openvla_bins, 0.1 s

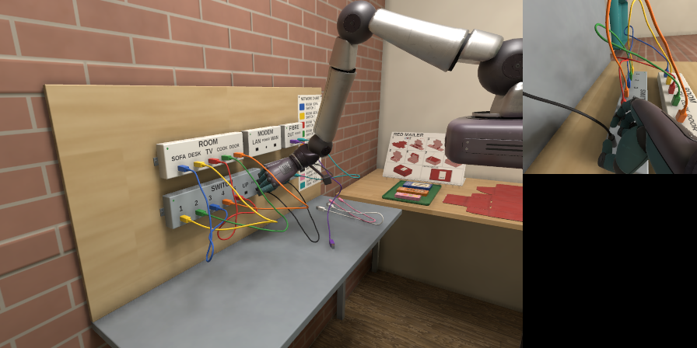R 7 62 986, -56 56 61, -62 21 -76, 12, tips 17 28 107, 17 66 107, 6 44 73, -10 41 64, -22 40 57. Base. Camera 1278, -4 -97 -24

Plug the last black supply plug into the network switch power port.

128 128 128 128 128 128 31 128 128 128 128 128 128 128 128 128 128 128 129 128 128 128 128 128 128
